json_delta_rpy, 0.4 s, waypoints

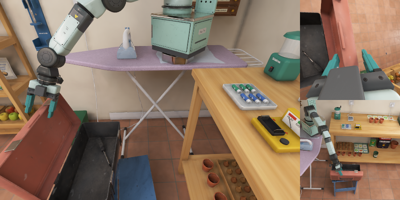R 727 -160 819, 53 6 -84, 66 -65 37, 70. Camera 776 490 1224, -60 -55 -59, -68 74 0

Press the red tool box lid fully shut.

{"arm": {"position": {"x": -0.6, "y": 14.6, "z": -15.3}, "rotation": {"roll": -0.1, "pitch": -0.3, "yaw": 0.0}}}
